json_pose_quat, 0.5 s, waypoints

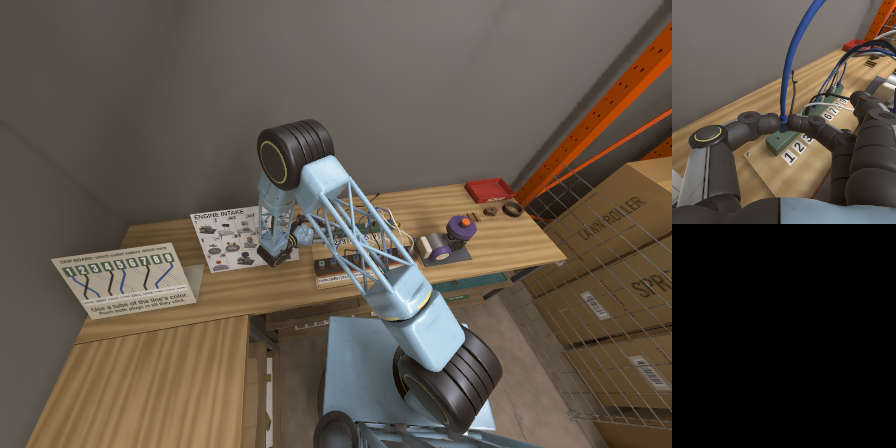R 624 314 207, 79 -52 -33, -55 -83 0, 6, tips 0 -17 157, 30 94 176, 0 12 160, -30 95 177. Base. Head 3 53. Camera 14 208 1004, 60 3 -80, 5 -100 0
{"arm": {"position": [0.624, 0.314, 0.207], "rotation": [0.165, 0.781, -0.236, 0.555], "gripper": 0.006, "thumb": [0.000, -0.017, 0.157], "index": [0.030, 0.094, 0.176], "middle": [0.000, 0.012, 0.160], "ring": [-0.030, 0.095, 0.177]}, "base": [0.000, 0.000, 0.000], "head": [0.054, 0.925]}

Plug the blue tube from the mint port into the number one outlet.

{"arm": {"position": [0.671, 0.291, 0.119], "rotation": [0.161, 0.780, -0.233, 0.558], "gripper": 0.000, "thumb": [0.000, -0.002, 0.148], "index": [0.030, 0.095, 0.177], "middle": [0.000, -0.013, 0.144]}}
